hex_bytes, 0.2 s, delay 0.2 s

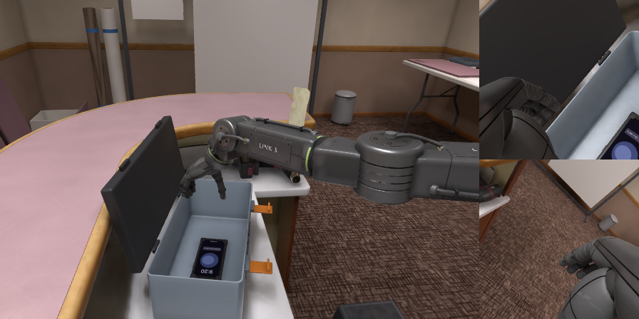R 651 226 821, 0 100 0, -13 0 99, 81, tips 13 -10 103, 18 89 104, 3 90 105, -11 90 102, -24 88 86. L -66 442 696, 12 99 8, 92 -9 -37, 70, tips 12 2 105, 18 -80 106, 3 -80 105, -10 -81 102, -23 -81 89. Camera 703, 1 45 89, 100 -3 0

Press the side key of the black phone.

80080080080080080000080080080080080080080080080080080080080080080080D7E581881281C7DC217800800800800800800800800800800800800800800800
